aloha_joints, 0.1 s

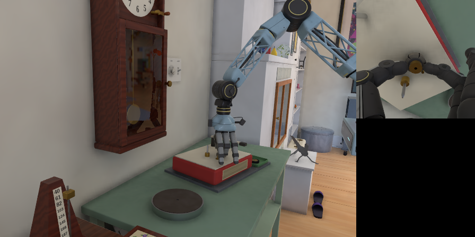R joints 9 43 37 110 142 -41 107, 648 201 848, -1 0 -100, -55 83 0, 29, tips 0 -27 157, 30 104 172, 0 25 160, -30 100 174. Torso joints 471. Camera 332 1314 1220, 42 -89 -19, -90 -43 2
[0.162, 0.745, 0.638, 1.916, 2.480, -0.709, 1.860, 0.19, 0.000, -0.027, 0.157, 0.030, 0.104, 0.172, 0.000, 0.025, 0.160, -0.030, 0.100, 0.174, 0.471]

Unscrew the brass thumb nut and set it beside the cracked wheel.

[0.087, 0.709, 0.533, 1.917, 2.589, -0.670, 2.223, 0.19, 0.000, -0.027, 0.157, 0.030, 0.120, 0.161, 0.000, 0.025, 0.160, -0.030, 0.119, 0.161, 0.471]
